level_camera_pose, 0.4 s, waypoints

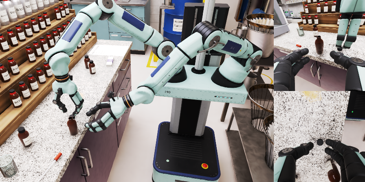R -339 669 826, 0 100 0, 98 0 -18, 35, tips 0 -29 177, 15 28 178, -15 28 178. L -219 655 736, -90 39 -19, -21 0 98, 66, tips 0 45 177, 15 -43 178, -15 -43 178. Camera 722, -1 56 83, 100 1 0
R415667457500600500598500482035t500500500i500500500m500500500 L445664434410539481479500598066t500500500i500500500m500500500

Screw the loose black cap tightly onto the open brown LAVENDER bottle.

R415676457500600500598500482033t500502500i500499500m500499500
